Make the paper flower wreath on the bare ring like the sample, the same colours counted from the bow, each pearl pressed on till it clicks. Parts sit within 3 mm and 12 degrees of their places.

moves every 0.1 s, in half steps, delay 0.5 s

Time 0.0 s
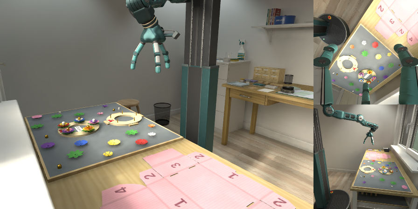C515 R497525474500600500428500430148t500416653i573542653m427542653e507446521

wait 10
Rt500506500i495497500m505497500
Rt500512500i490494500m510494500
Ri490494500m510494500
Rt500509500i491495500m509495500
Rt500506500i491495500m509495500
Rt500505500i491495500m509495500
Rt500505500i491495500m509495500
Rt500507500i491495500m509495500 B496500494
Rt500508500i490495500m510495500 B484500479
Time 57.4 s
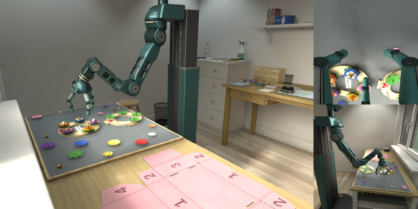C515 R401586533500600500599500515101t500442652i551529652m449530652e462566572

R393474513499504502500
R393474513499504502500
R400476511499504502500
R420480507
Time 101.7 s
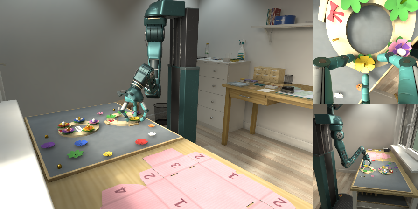C515 R473595519500600500584500555063t500460647i535520647m465520646e495574583

R580498445500510500500
R567496454500508500500
R547494469
R524494484500502500500
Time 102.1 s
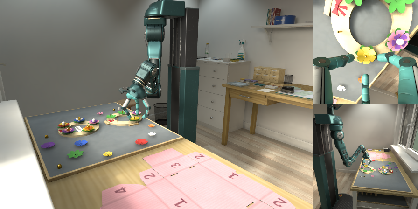C515 R477590515500600500585500553063t500460646i535520647m465520646e495572578

hold
R500500500
hold
R500504500t500502497i497498496m503498496
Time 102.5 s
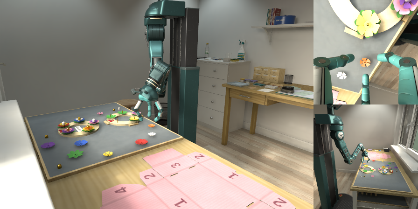C515 R492589505500600500588500548063t500460646i535520647m465520646e501569569

R503516499t500505493i495497493m505497493
R504532499
R504542499i496498494m504498494
R503542499i496498496m504498496
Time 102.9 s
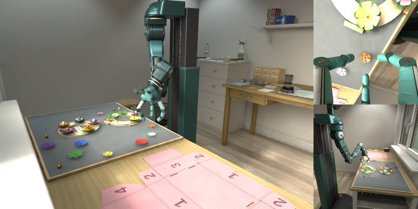C515 R494589504500600500588500548063t500460646i535520647m465520646e503568567

R500532500t500501499m504498497
R500518500t500502498i497498499m503498499
Rt500503497i497498499m504498499
R500502500t500504498i495497499m505497500
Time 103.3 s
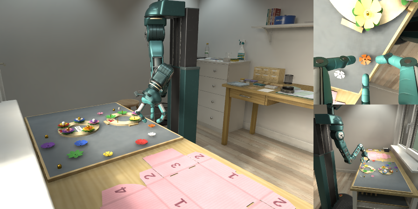C515 R495593504500600500588500548052t500465640i530517640m470517640e502568568

Rt500504499i495497500
Ri495497500m504498500
Rt500502500i496497500m505497500
Rt500506500i495497500
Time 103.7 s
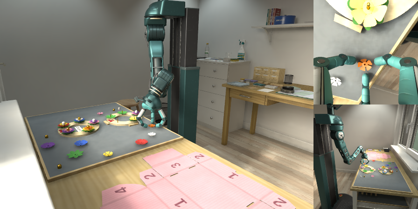C515 R495599503500600500588500548045t500467638i526515637m474515637e502570571

Ri495497500m504497500
Rt500505500i495497500m505497500
R500498500t500500499i499499499m501499499
R499496502m501499499
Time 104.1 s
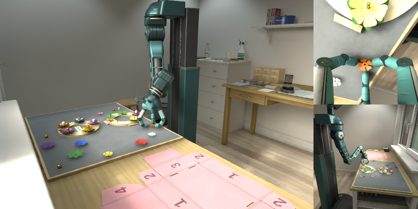C515 R495599503500600500588500548035t500471637i521512637m479512637e502570571

R495486503t500500499
R487472508t500502500i498499499m502499499
R468462523501496498500
R446458538501494498500
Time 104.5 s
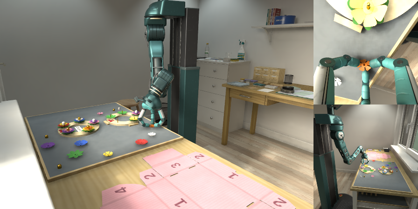C515 R495599503500600500588500548025t500475637i516509637m483510637e502570571

R425468552500492500500
R417478558500490500500
R428486551500492500500
R449488536500494500500
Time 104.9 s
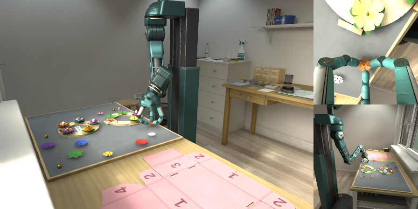C515 R493595505500600500588500548026t500475637i516509636m483510637e502569571

R473492519
hold
R500500500501500503500
hold
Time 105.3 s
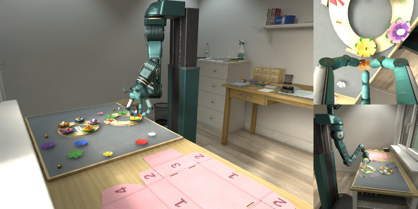C515 R478589515501600500585499553026t500475637i516509637m483510637e497572576

hold
R499512502
R497524503
R497526503
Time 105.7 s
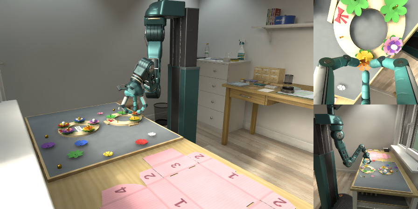C515 R473588519501600500584500555026t500475637i516509637m483510637e494572579

R500518500
R500516500
R500514500
R500508500
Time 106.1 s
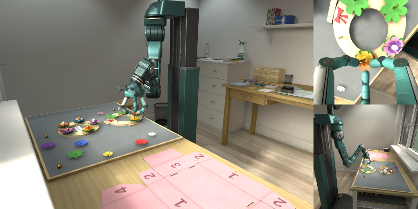C515 R473589519500600500584500555026t500475637i516509637m483510637e494573579

hold
R500500500
hold
Ri499500500
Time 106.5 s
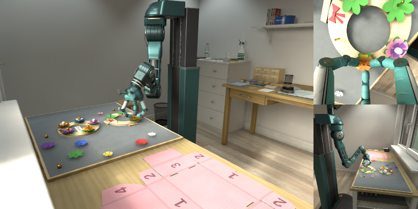C515 R473593519500600500584500555026t500475637i516509637m483510637e495573582

Rt500501500m501500500
Rt500499500i501500500m499500500
Rt500498500i501501500m499501500
Rt500497500i502501500m498501500
Rt500496500i507504500m494503500
Rt500492502i511506500m490506500
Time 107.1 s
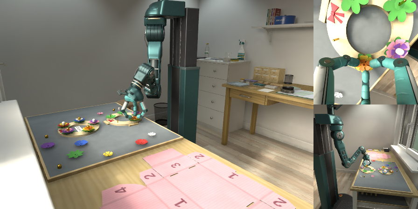C515 R473594519500600500584500555026t500475637i516509637m483510637e495574583

Rt500493503i511507502m489506502
Rt500495501
Rt500499500
R501498498
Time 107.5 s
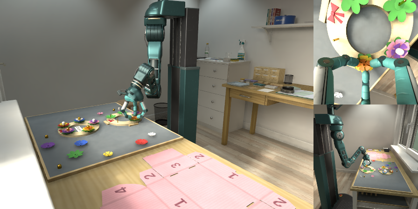C515 R473594519500600500584500555029t500473637i518510637m482511637e495574583

R501488490500498500500
R505476476500494500500
R510480447500490500500
R516490421500484500500
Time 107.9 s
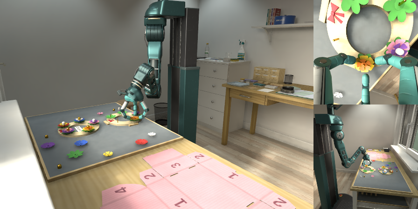C515 R473594519500600500584500555051t500466639i529517638m471517639e495574583

R520498403500482500500
R521500398500480500500
R520500395498480499500
R520498395498478499500
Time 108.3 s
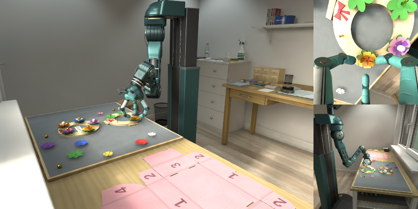C515 R473591516500600500582500557052t500466639i529517639m470517639e494573580

R520498395498480499500
R522500396498480499500
R520500397498480499500
R520500402498480499500
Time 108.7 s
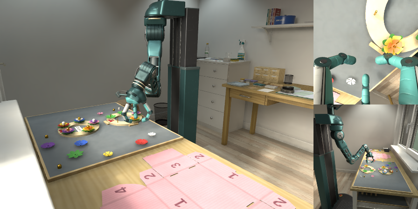C515 R477590496500600501574500567052t500466639i529517639m470517639e495567566

R517498419498484499500
R512498443496488499500
R505498470
hold
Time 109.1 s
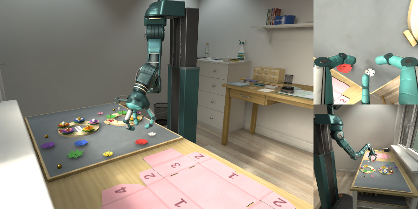C515 R482590474500600501563499578052t500466639i529517639m470517639e495558551

hold
hold
R503516499
R505532497
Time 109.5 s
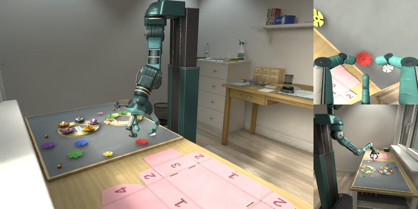C515 R485590459500600501554499584052t500466639i529517639m470517639e496547539

R505536497
R503528499
R500520500
R500516500
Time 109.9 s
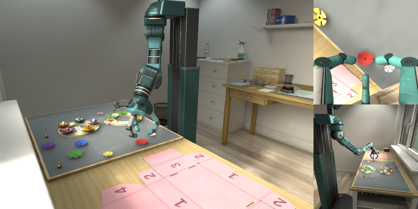C515 R485590459501600499554500584052t500466639i529517639m470517639e496546538

hold
R500504500
hold
hold
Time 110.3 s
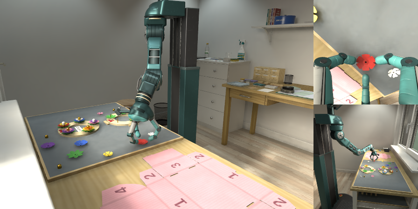C515 R486597458501600500554500584052t500466639i529517639m470517639e496547539

R497500501t500504498i498499498m503498498
R497502501502498501500t500506498i493496498m508496498
Ri491495498m509495498
R501500498500500500500t500502499i497498499m503498499
Rt500497501i499499499m501499499
Rm501499498
